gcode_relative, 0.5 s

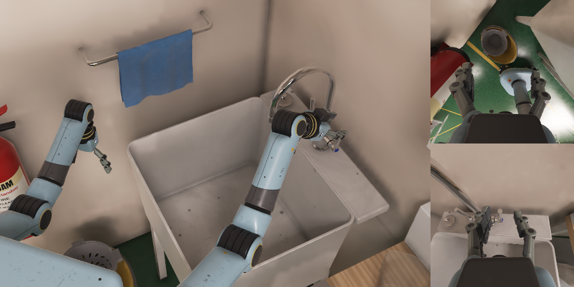R 783 -463 1056, 67 -47 -57, -62 -78 -9, 47. L 611 242 808, -7 0 -100, 0 -100 0, 104. Camera -304 -483 2196, 62 21 -76, 32 -95 -1

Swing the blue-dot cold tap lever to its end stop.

T1 G91 G1 X-0.5 Y-0.1 Z-33.1
T2 G91 G1 X-2.9 Y0.3 Z-49.4 A-0.2 B1.3 C0.0 S104.0
